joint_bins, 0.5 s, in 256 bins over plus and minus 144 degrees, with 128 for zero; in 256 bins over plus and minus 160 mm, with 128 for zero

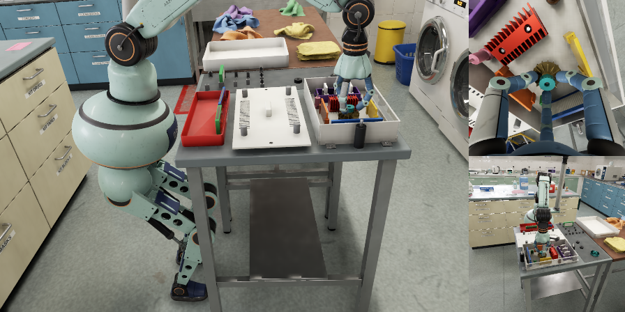R joints 17 40 69 3 61 48, 571 -174 47, 0 0 -100, 40 -92 0, 35, tips 0 -26 146, 22 13 146, -22 12 147. Torso joints 202. Base. Camera 276 -1119 513, -3 84 -54, 100 -1 -7

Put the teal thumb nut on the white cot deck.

128 128 128 128 128 183 48 128 131 128 126 126 128 132 126 128 128 128 128 128
